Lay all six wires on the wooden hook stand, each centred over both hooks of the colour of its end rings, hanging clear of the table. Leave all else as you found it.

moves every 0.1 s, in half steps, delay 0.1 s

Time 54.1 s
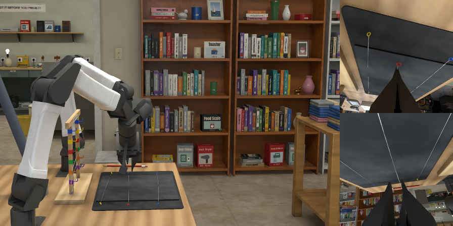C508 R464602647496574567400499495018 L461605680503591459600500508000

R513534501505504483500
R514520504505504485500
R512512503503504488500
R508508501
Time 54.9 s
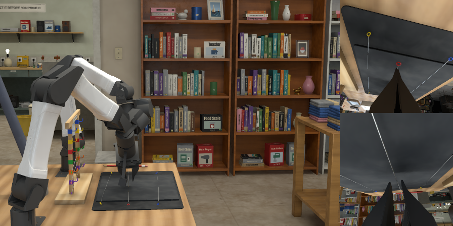C508 R465609647500573569400503496018 L461605680503591459600500508000

hold
hold
R503502499500502496482
R502500501
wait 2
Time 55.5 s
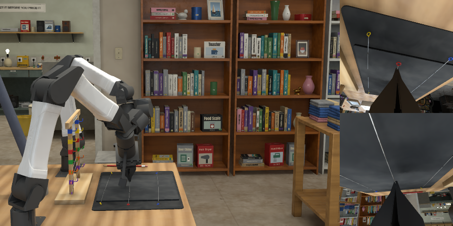C508 R465609646500573569400504496000 L461605680503591459600500508000

hold
hold
hold
hold
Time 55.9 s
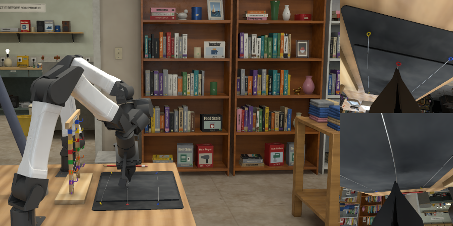C508 R465609646500573569400504496000 L461605680503591459600500508000

hold
hold
hold
hold
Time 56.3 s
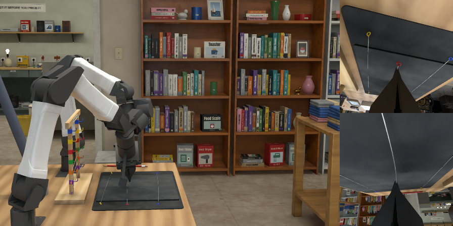C508 R465609646500573569400504496000 L461605680503591459600500508000

L500482489495500498516
hold
hold
R503500499
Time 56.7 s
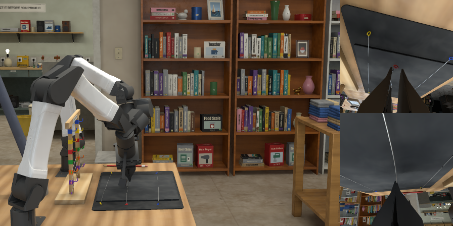C508 R464609647500573569400504496000 L461605680503591459600500508016

R501498498 L501480494
R494490484486502498500 L495474515496504498500
R483476469471502502500 L489464543498510499500
R458462462456500515500 L489454569
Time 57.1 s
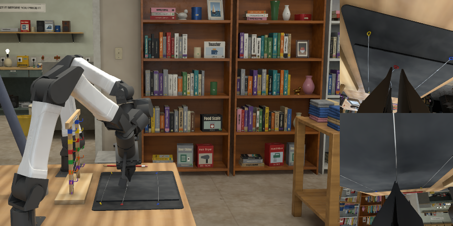C508 R464609647500573569400504496000 L461605680503591459600501508016

R436442461450500528500 L490448585
R405414473458494549500 L492452571498508495500
R376402478468490571500 L494460548496508494500
R358398474474490589500 L492476527495506496500
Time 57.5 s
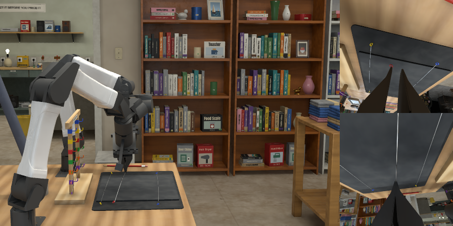C508 R460599646495581559400498494000 L461601692503591459600501509016

R353392472479490596500 L492488512495504496500
R360390475483490593500 L494504493496500494500
R374392479487492584500 L493518471498500490500
R395406486489494569500 L481538450500502491500
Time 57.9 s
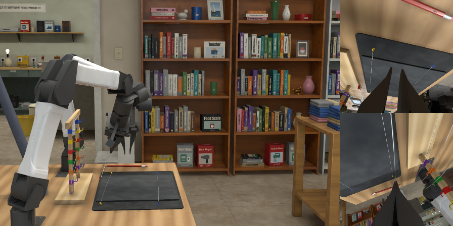C508 R447583646468578554406468490000 L460599695503591459600501508016

R414424492490494557500 L468552433501504492500
R436446496492496542500 L464550438502504495500
R458466501494498528500 L469540456504504495500
R471482500 L485524476502500495500
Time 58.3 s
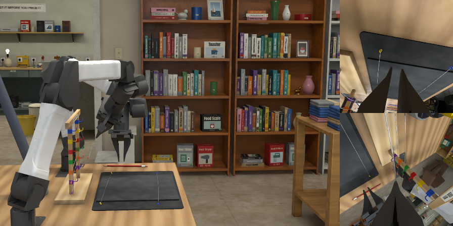C508 R437571645449569551416447487000 L454606687500591459600501502016

hold
R485496504
hold
hold
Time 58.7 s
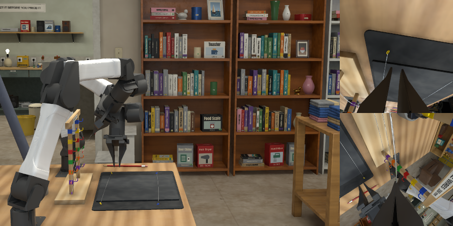C508 R434569645445567550419443487000 L451609684500591459600501501016

hold
hold
L499502502
R488496508500498509500 L496502500
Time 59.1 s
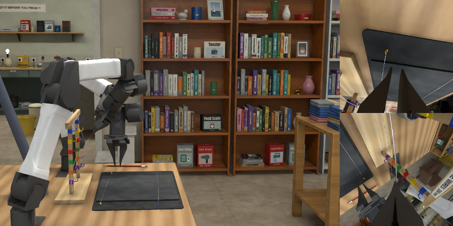C508 R434569645445567550419443487000 L452609684501591459600500501016

R480488506510496513500 L485508493502496495500
R471480507521492518500 L474514484502494495500
R459482504523490523500 L472522483501496494500
R450488500521492527500 L478528486
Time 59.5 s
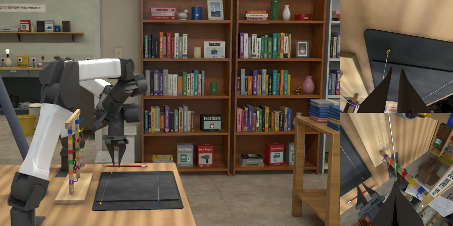C508 R433568645444565551420441486000 L450609683501591459600499501016

R445486500517494525500 L492534494502496496500
R446480502514498522500 L498538499503496497500
R449480506513498519500 L501536503503496499500
R456490506511498516500 L498534504504498502500
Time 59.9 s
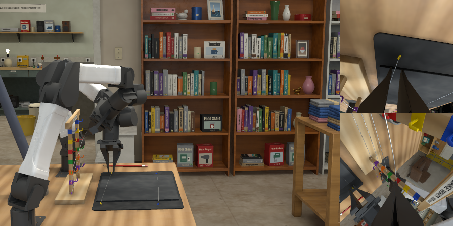C508 R428570644434556551429432483000 L446613681501591459600499501016

R479518508508498512500
R503542508505500509500 L498520504504498502500
R513548506504500506500
R511548505502500505500
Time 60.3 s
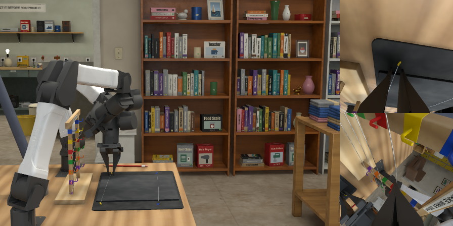C508 R423572644431551551434427482000 L446616681500591459600500501016

R511540505
hold
hold
hold
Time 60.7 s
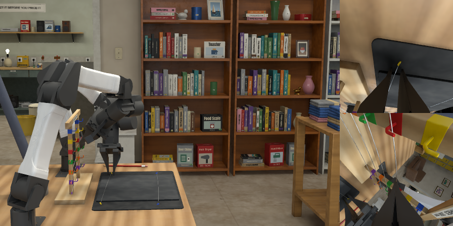C508 R424576644430551550434427483000 L446616681500591459600500501016

hold
hold
hold
hold
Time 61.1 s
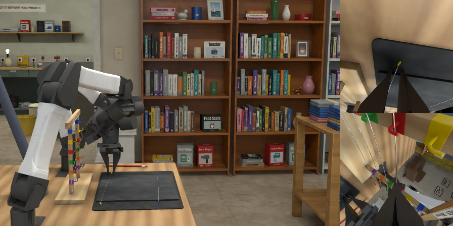C508 R424577644430551551434427482000 L446616681500591459600500501016

R505514504503500503518 L498514504504498500484
hold
hold
hold
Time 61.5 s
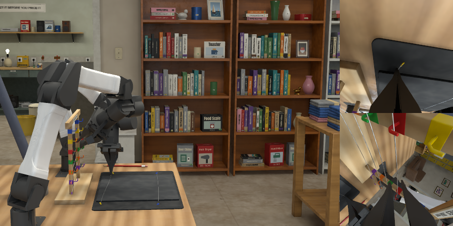C508 R424577644430551551434427482018 L446616681501591459600500502000

R505508502
R512490499500500504500
R521478496498498504500 L498502504504498502500
R537476497497498501500 L494476504503498503500
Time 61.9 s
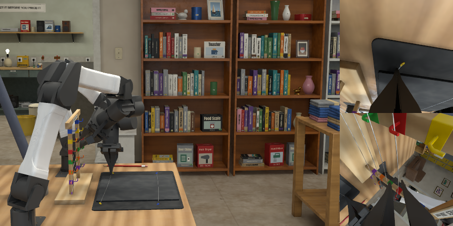C508 R425577644430551551434427482018 L446616681501591459600500502000

R560486507500502489500 L490450502
R588514519506506472500 L489430500502498505500
R603542530510514452500 L495420496500498500500
R597558537514524434500 L501426494499500497500
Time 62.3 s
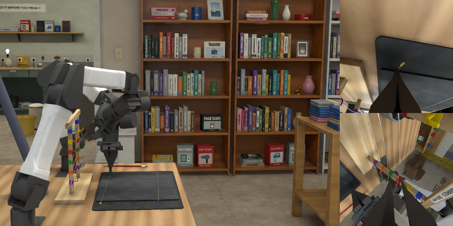C508 R431573645433552553432430481018 L445613681499591460600501502000

R583566539518532420500 L498444495499500497500
R568564530520538415500
R568546530525540410500
R569534537528538412500
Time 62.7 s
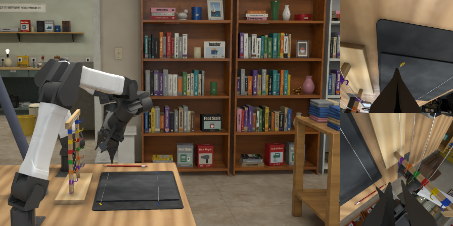C508 R439584646452565558415449487018 L447605680502591459600499502000

R569536537526538417500
R562540528522534431500
R547538517516528444500
R530528507511520461500
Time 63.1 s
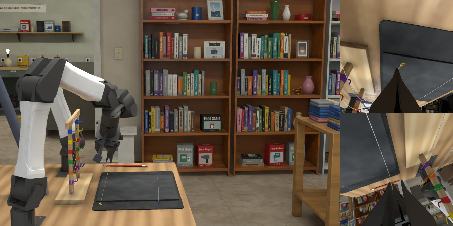C508 R443593647483572568402481495018 L446604681501591459600500501000

R518514504508514473500
R513498506
hold
R508484506
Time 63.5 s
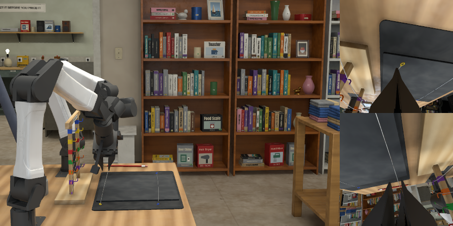C508 R445599646496573569400494501018 L446604681501591459600500501000

hold
R500492504509502500500
R491508511511498514500
R485524513514496524500
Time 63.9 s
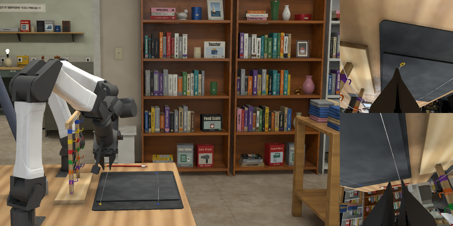C508 R445599647498572570400496502018 L446604681501591459600500501000

R485536513516496529500
R490548509513496530500
R493556501506498525500
R493550497503498519500
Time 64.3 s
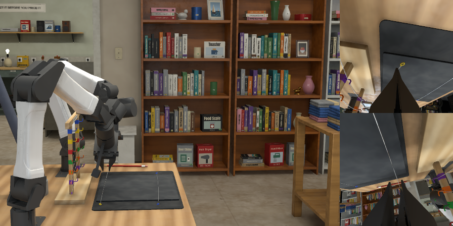C508 R445601648493568573401489500018 L446604681501591459600500501000

R493538497501500512500
R492528499500500509500
hold
hold
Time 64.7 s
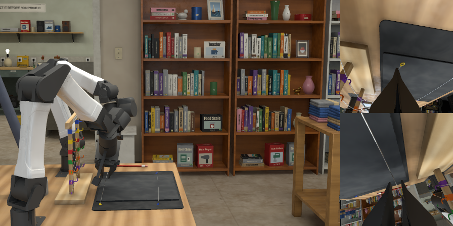C508 R445606647489567573401484500018 L446604681501591459600500501000

hold
hold
R495516498499500506482
hold
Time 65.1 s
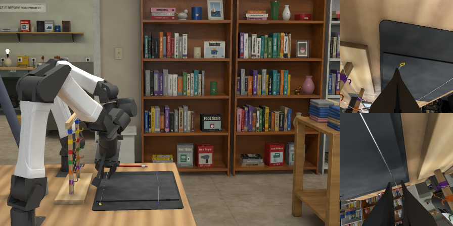C508 R445607647489567573401483500018 L446604681501591459600500501000

hold
hold
hold
hold
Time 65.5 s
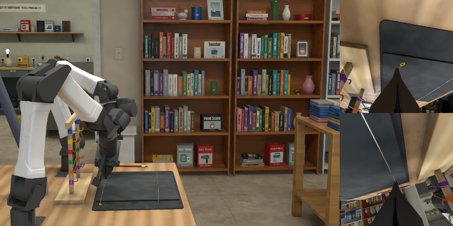C508 R445607647489567573401483500000 L446604681501591459600500501000

R495516498499500506514
hold
hold
hold
hold
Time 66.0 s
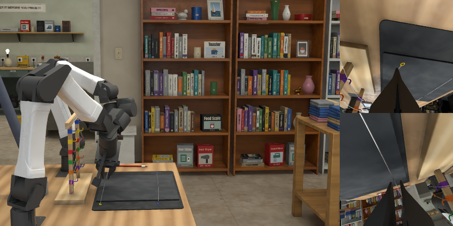C508 R445607647489567573401483500014 L446604681501591459600500501000

R496518500
R496518500502500505500
hold
hold
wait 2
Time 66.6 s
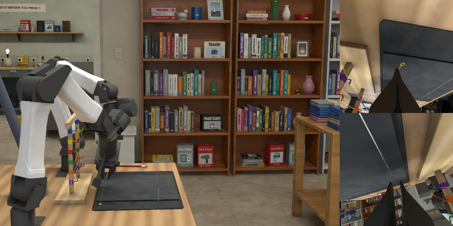C508 R445607648489567574401484500014 L446604681501591459600500501000

R496514500499500506486
hold
R495514498499500506500
hold
hold
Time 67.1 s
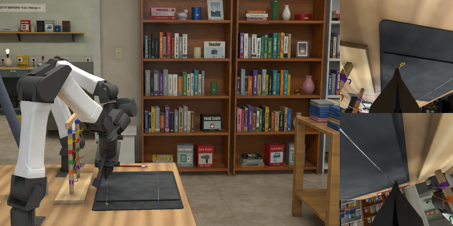C508 R445607648489567574401484500000 L446604681501591459600500501000

hold
R495514498499500506510
hold
hold
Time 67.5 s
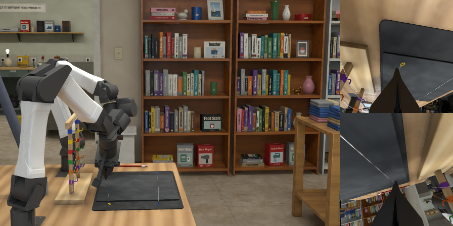C508 R445607648489567574401484500000 L446604681501591459600500501000

hold
R495508498500500504500
R494494493504498500500
R495484491507496499500
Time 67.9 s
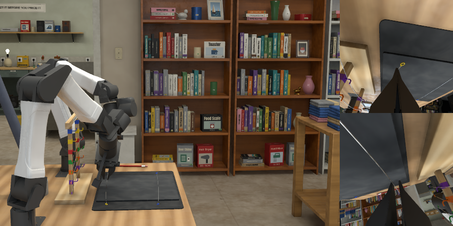C508 R445607648489567574401484500010 L446604681501591459600500501000

R495482491
R496480494508496497500
hold
R496482498
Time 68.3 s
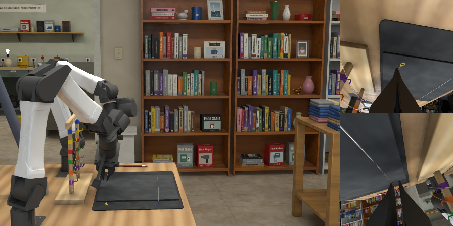C508 R444607647489566574401484499010 L446604681501591459600500501000

hold
hold
R496488498505496498490
hold
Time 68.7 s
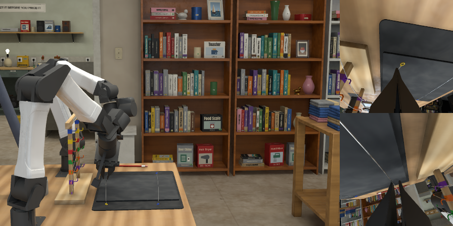C508 R445606647489566574401484499010 L446604681501591459600500501000

hold
hold
hold
hold
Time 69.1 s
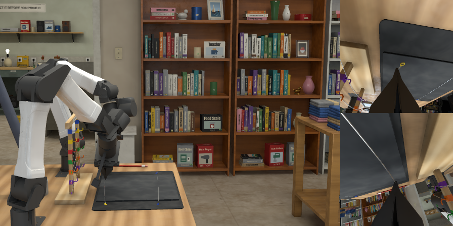C508 R445606647489566574401484499000 L446604681501591459600500501000

L499486497498498499516
hold
hold
hold
